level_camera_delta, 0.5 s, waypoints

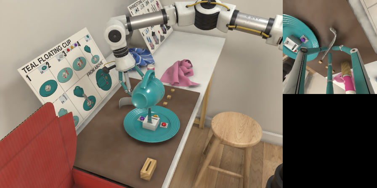R -23 641 910, 26 97 -2, 7 0 100, 19, tips 0 -16 199, 14 8 200, -14 8 199. Base. Camera 689, 0 57 82, 100 0 0

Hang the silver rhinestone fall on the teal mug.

R501506499501501501494t500503500i496498500m503498500 B499500500
